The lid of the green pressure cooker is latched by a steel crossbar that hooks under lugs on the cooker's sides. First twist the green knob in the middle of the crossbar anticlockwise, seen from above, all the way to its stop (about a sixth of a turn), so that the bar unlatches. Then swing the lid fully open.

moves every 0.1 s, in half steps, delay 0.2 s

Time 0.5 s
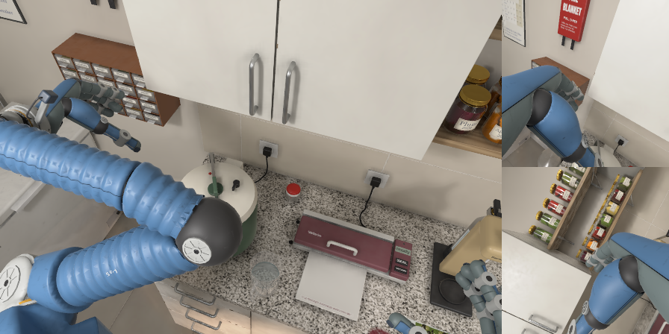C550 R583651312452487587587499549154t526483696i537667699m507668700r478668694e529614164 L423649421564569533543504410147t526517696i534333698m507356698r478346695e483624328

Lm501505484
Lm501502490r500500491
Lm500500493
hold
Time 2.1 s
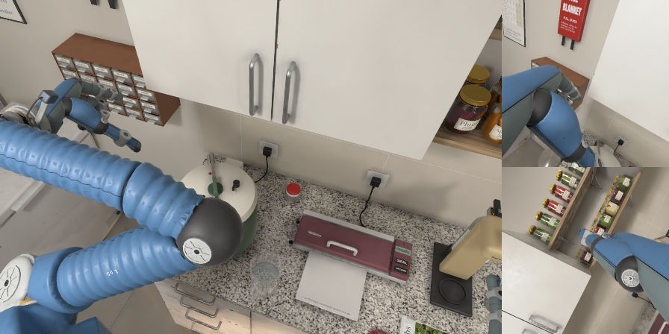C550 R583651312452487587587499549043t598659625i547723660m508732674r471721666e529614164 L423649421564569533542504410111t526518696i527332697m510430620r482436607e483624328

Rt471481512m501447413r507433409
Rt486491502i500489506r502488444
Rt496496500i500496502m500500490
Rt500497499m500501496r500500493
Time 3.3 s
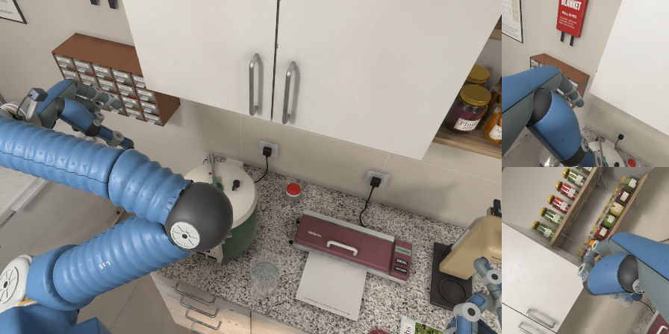C550 R581654312450492586586492550000t556624652i550676693m509565603r482560595e529614164 L418650419566570527538500408087t527504698i527354700m510430620r482436607e476615333

R444602536495494458500 L408590507494528492500t500487500i500512500e352406608
R442608537496494460500 L418598509498526492500t500488500i500512500e344426610
R439606539496494464500 L430606512505524491500t500489500i500512500e343446608
R436604538497496466500 L443610515508520489500t500489500i500512500e345466607
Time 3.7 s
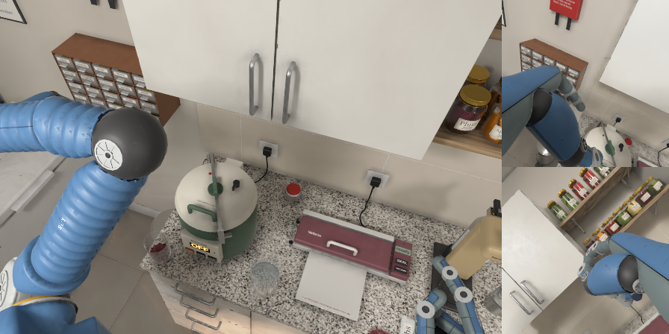C550 R572667316447508584580474553000t556624652i550676693m509565603r482560595e534618169 L403661419572568511523492403065t527489698i527367700m510430620r482436607e450594352

R436604538498498468500 L458616518511518490500t500490500i500512500e352488606
R433602540498500470500 L473616522511518490500t500490500i501512500e361506604
R433602544498500472500 L487618524510518493500t500490500i501512500e374522602
R433600544499500476500 L500616527510518493500t500489500i500505500e388540604
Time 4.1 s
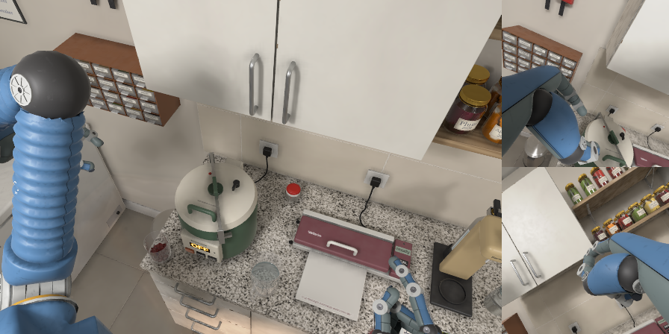C550 R560690324448523582570455556000t556624652i550676693m509565603r482560595e541625177 L391682421579562499504494400041t527473698i527384700m510430620r482436607e418585372

R430598548500502478500 L516616532510518493500t500488500i500504500e427570623
R430598548501504479500 L529614537510520493500t500498500i500504500m500500499e450584620
R427596551502506481500 L544610541508522494500t501490498i502515497m500500496r500499497e460582604
R424592553503506483500 L557604543508522494500t500497500i500501500m501500500r500499500e461574584
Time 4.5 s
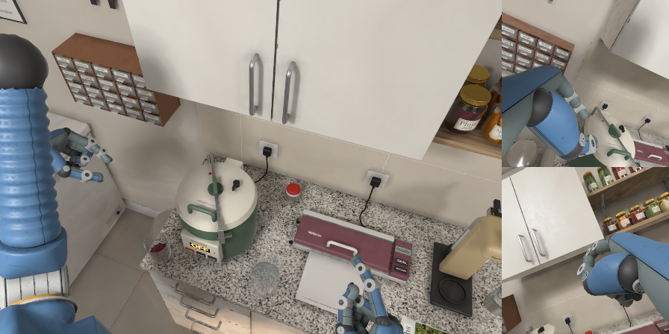C550 R548708333453531583562445556000t556624652i550676693m509565603r482560595e547634188 L391703426582556492490500401022t527460698i528394700m510430620r482436607e394591391

R422588554502508486500 L569594544508524494500m500500502r500500501e495580580
R419584557502510486500 L577586549508524494500t500499500i500499500m500500502r500500501e513580572
R418580560501512488500 L590576552506526495500t499499500i499498500e518568556
R418576565499514489500 L600566554507526496500e510550539
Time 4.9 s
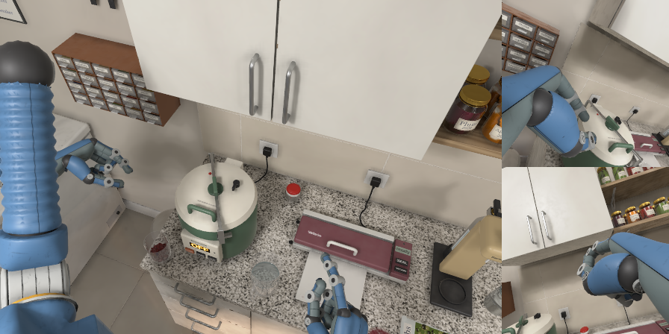C550 R536725343460535585557437552000t556624652i550676693m509565603r482560595e552646201 L401722434583552480474506404015t527455698i529398700m511430619r482435606e385606409

R417570567496516493500 L609552554508528498500e517538530
R414564571495516494500 L612540552510530502500e527530523
R415558573492516497500 L619524551511532504500e540522514
R416554574490516498500 L620512550511534508500e551516508
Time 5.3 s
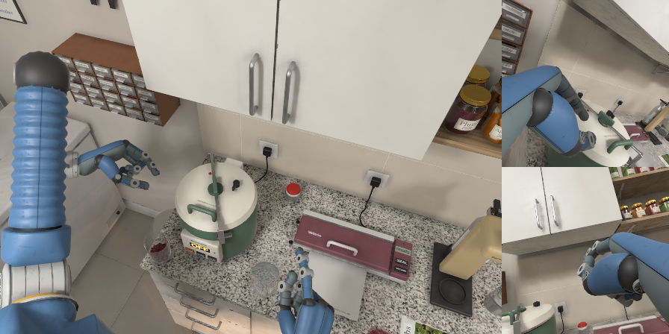C550 R522740355470537588557433548000t556624652i550676693m509565603r482560595e554659219 L418735443580548465455511411014t526454698i528397700m511430620r481435606e386618418

R419546575487516502500 L620500546512536510500e562512503
R422542576486516503500 L618494540512538512500e565512501
R428536571484514503500 L609490531514538511500e554510500
R434528566484510503500 L597486526515536513500
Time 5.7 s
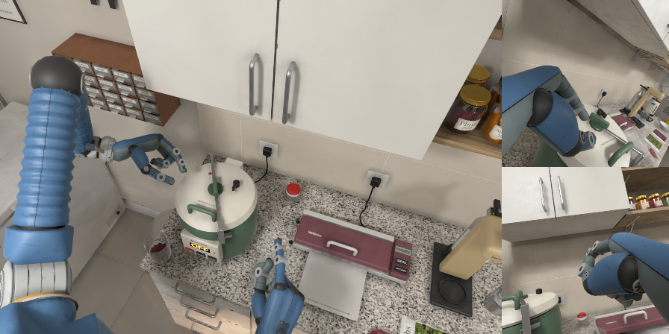C550 R508751369479542588561435545000t556624652i550676693m509565603r482560595e550669238 L438739451569551449435514425014t526454698i528397700m511430620r481435606e393621421

R445520556487508504500 L582484518515532513500
R456512546487506504500 L566484512512528512500
R474508528 L544486503508516507500
L520492499504506505500
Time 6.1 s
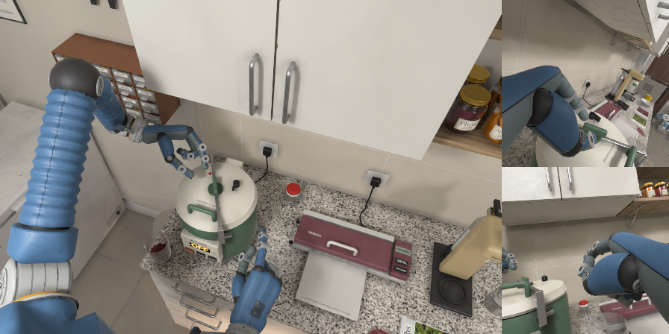C550 R497758381484550585567442546000t556624652i550676693m509565603r482560595e542674253 L455739456551559437417514445014t526454698i528397700m511430620r481435606e402623421

R496496500 L503496496
hold
hold
hold
